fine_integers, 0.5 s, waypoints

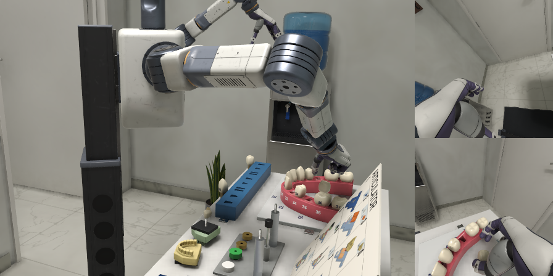R 538 -176 114, -3 51 -86, 99 11 3, 43, tips 15 17 124, 23 76 126, 7 76 125, -10 41 65, -22 39 59. L 524 361 455, 0 0 -100, -100 0 0, 96, tips 15 12 123, 21 -106 124, 4 -106 125, -13 -107 122, -28 -104 102. Base. Camera -59 -1246 534, 21 94 -27, 98 -21 2
53849,-17553,11370,-17983,-20236,-5266,4344,1495,1747,12434,2350,7582,12560,655,7600,12530,-967,4065,6546,-2152,3870,5917,52424,36116,45495,22214,-22209,10,9600,1506,1197,12309,2111,-10564,12424,396,-10618,12530,-1255,-10691,12154,-2815,-10436,10222,0,0,0

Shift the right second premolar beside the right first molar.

53927,-17614,11586,-26586,-14297,-3251,4337,1471,1693,12432,2325,7599,12561,658,7585,12532,-969,4068,6563,-2158,3921,5885,52527,36117,45458,22211,-22212,-12,9600,1503,1196,12309,2112,-10564,12424,395,-10618,12530,-1257,-10691,12154,-2817,-10436,10223,32,37,-6
